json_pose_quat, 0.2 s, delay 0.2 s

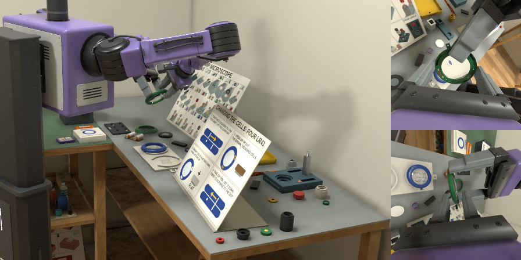R 466 -27 229, 6 70 -71, 7 70 71, 30. L 451 8 211, -6 -70 -71, -93 -22 29, 90. Base. Camera -912 -1469 742, 69 65 -31, 69 -72 4
{"right": {"position": [0.466, -0.027, 0.229], "rotation": [0.017, 0.043, 0.923, 0.383], "gripper": 0.030}, "left": {"position": [0.451, 0.008, 0.211], "rotation": [0.330, 0.757, -0.530, 0.193], "gripper": 0.090}, "base": [0.000, 0.000, 0.000]}

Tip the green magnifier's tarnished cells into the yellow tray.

{"right": {"position": [0.465, -0.027, 0.229], "rotation": [0.017, 0.042, 0.923, 0.382], "gripper": 0.000}, "left": {"position": [0.450, 0.008, 0.211], "gripper": 0.080}}
